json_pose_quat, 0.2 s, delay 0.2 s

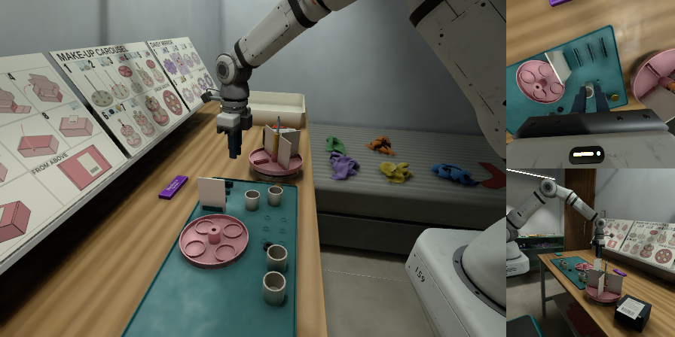R 554 -353 166, 0 0 -100, -33 -94 0, 16. Camera 469 288 483, 5 -87 -50, -100 -7 2
{"arm": {"position": [0.554, -0.353, 0.166], "rotation": [0.001, -0.986, 0.170, 0.003], "gripper": 0.016}}

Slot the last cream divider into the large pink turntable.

{"arm": {"position": [0.603, -0.302, 0.152], "rotation": [-0.002, -0.999, 0.053, 0.000]}}
